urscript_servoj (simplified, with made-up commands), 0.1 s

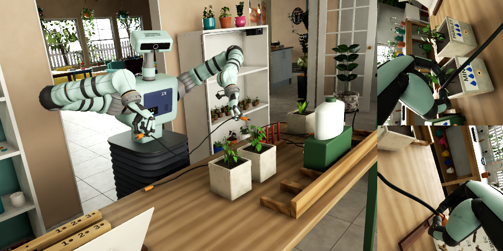R joints 74 100 -47 113 107 -84 40, 500 -371 266, 2 -32 -95, 96 27 -7, 0, tips 14 29 91, 16 43 92, 6 38 53. L joints 122 62 -104 113 84 -47 32, 547 105 207, 40 21 -89, -46 89 0, 0, tips 14 -31 90, 21 -44 92, 5 -38 53. Torso joints 206. Base. Camera 1252 -897 564, -68 67 -29, 72 69 -9
right: servoj([1.2893, 1.7478, -0.8186, 1.9687, 1.8732, -1.4687, 0.7012])
right: rq_move(255)
right: set_thumb([0.014, 0.029, 0.091])
right: set_index([0.016, 0.043, 0.092])
right: set_middle([0.006, 0.038, 0.053])
left: servoj([2.1373, 1.0786, -1.8159, 1.9748, 1.4642, -0.8127, 0.5591])
left: rq_move(255)
left: set_thumb([0.014, -0.031, 0.090])
left: set_index([0.021, -0.044, 0.092])
left: set_middle([0.005, -0.038, 0.053])
set_torso([0.206])
set_base([0.000, 0.000, 0.0000])

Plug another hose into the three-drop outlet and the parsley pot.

right: servoj([1.4476, 1.6832, -0.8379, 1.9167, 2.0685, -1.5758, 0.6660])
right: set_thumb([0.016, 0.039, 0.086])
right: set_index([0.017, 0.035, 0.087])
right: set_middle([0.006, 0.038, 0.052])
left: servoj([2.0809, 1.1257, -1.8096, 1.9218, 1.5714, -0.6835, 0.2311])
left: set_thumb([0.015, -0.039, 0.086])
left: set_index([0.018, -0.037, 0.087])
left: set_middle([0.005, -0.037, 0.053])
set_base([0.000, 0.000, -0.0003])
